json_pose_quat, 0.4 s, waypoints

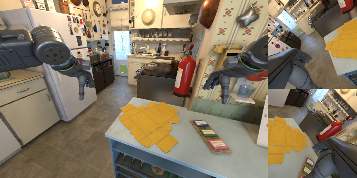R 504 -265 1197, 0 0 -100, 100 0 0, 81, tips 13 -10 103, 18 89 104, 3 90 105, -11 90 102, -24 88 86. L 531 206 1181, 0 0 -100, -100 0 0, 81, tips 13 10 103, 18 -89 104, 3 -90 105, -11 -90 102, -24 -88 86. Base. Head 3 26. Camera 165 4 1381, 89 4 -45, 4 -100 0
{"right": {"position": [0.504, -0.265, 1.197], "rotation": [0.002, 0.707, 0.707, 0.000], "gripper": 0.081, "thumb": [0.013, -0.010, 0.103], "index": [0.018, 0.089, 0.104], "middle": [0.003, 0.090, 0.105], "ring": [-0.011, 0.090, 0.102], "little": [-0.024, 0.088, 0.086]}, "left": {"position": [0.531, 0.206, 1.181], "rotation": [0.002, -0.707, 0.708, 0.000], "gripper": 0.081, "thumb": [0.013, 0.010, 0.103], "index": [0.018, -0.089, 0.104], "middle": [0.003, -0.090, 0.105], "ring": [-0.011, -0.090, 0.102], "little": [-0.024, -0.088, 0.086]}, "base": [0.000, 0.000, 0.000], "head": [0.044, 0.455]}

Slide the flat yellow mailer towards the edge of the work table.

{"right": {"position": [0.504, -0.266, 1.197]}, "left": {"position": [0.612, 0.193, 1.099], "rotation": [-0.016, -0.571, 0.820, -0.031]}}
